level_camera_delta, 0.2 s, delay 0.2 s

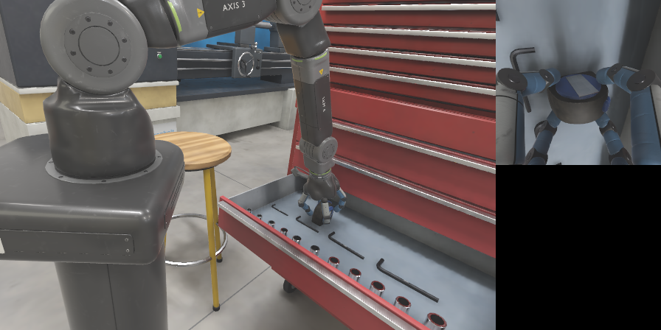R 273 466 771, 29 92 27, 96 -28 -7, 63, tips 0 -40 147, 39 0 147, 0 39 147, -40 0 147. Camera 1035, 3 40 92, 100 -8 0

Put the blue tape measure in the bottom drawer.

R489444490500500500501t500500500i500500500m500500500r500500500
